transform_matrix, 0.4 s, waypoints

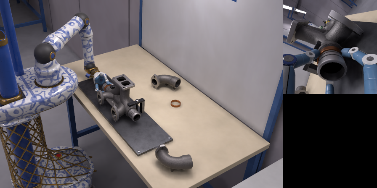R 375 -94 66, 0 -100 -5, -1 5 -100, 52, tips 0 -32 145, 31 18 146, -31 17 146. Base. Camera -385 -1618 1231, 45 68 -58, 84 -54 2
matrix: -1.000 -0.007 0.002 0.375 -0.002 0.051 -0.999 -0.094 0.007 -0.999 -0.051 0.066; gripper: 0.052; thumb: 0.000 -0.032 0.145; index: 0.031 0.018 0.146; middle: -0.031 0.017 0.146
base: 0.000 0.000 0.000

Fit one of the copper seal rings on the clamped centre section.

matrix: -1.000 -0.007 0.003 0.376 -0.003 0.050 -0.999 -0.105 0.007 -0.999 -0.050 0.067; gripper: 0.038; thumb: 0.000 -0.013 0.138; index: 0.000 0.002 0.132; middle: -0.001 0.003 0.132
